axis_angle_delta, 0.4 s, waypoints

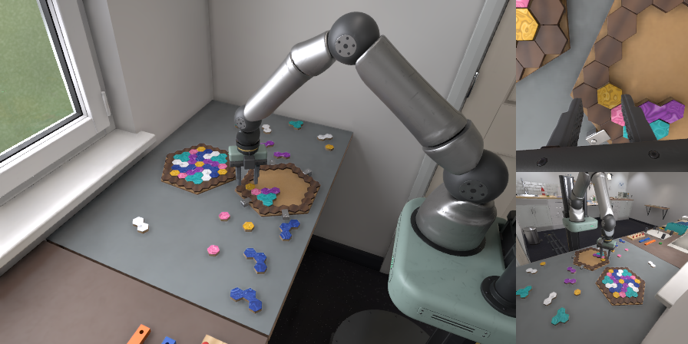R 593 -69 44, 0 0 -100, -85 -53 0, 41. Base. Camera 241 708 748, 30 -73 -62, -92 -40 3

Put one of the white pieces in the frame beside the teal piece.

position: 8.0 11.4 0.8; rotation: -0.13 -0.12 0.98 26.5
base: 0.0 0.0 0.0
